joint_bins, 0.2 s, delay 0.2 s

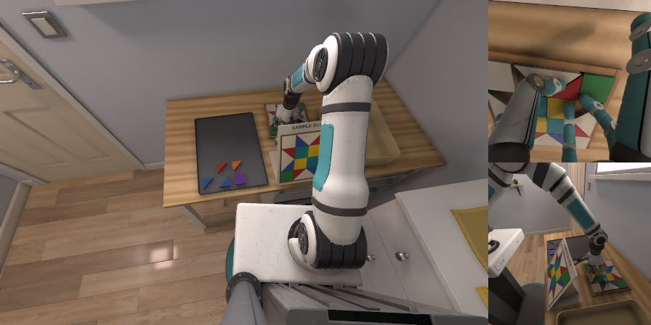R joints -2 45 97 -1 38 -48, 620 17 34, 0 -1 -100, 63 77 -1, 30, tips 0 -23 146, 107 -35 133, 14 19 146, -14 18 146, -107 -35 134. Torso joints 672. Base. Camera 6 189 818, 46 2 -89, 4 -100 0

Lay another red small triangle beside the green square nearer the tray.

128 125 130 131 130 126 52 128 128 128 133 126 125 127 128 129 129 128 128 123 126 124 128 128 128 128
